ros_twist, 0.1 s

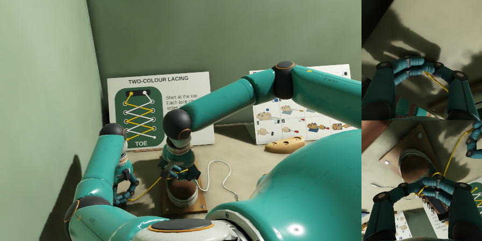R 495 4 98, 37 -17 -91, 78 59 20, 3, tips 0 -11 130, 12 9 130, -12 9 130. L 594 153 -1, 1 0 -100, 34 -94 0, 0, tips 0 8 129, 12 -4 130, -12 -6 130. Base. Camera -125 320 613, 79 -42 -44, -49 -87 -5

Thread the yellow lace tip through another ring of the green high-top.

right_twist: {linear: {x: 0.000, y: 0.000, z: 0.000}, angular: {x: 0.00, y: 0.00, z: 0.00}}
right_gripper: {position: 0.014}
right_thumb: {thumb_x: 0.000, thumb_y: 0.003, thumb_z: -0.010}
right_index: {index_x: 0.000, index_y: 0.000, index_z: 0.000}
right_middle: {middle_x: 0.000, middle_y: 0.000, middle_z: 0.000}
left_twist: {linear: {x: 0.000, y: 0.000, z: 0.000}, angular: {x: 0.00, y: 0.00, z: 0.00}}
left_gripper: {position: 0.010}
left_thumb: {thumb_x: 0.000, thumb_y: 0.051, thumb_z: -0.001}
left_index: {index_x: 0.000, index_y: -0.060, index_z: -0.002}
left_middle: {middle_x: 0.000, middle_y: -0.049, middle_z: -0.003}
cmd_vel: {linear: {x: 0.000, y: 0.000}, angular: {z: 0.00}}
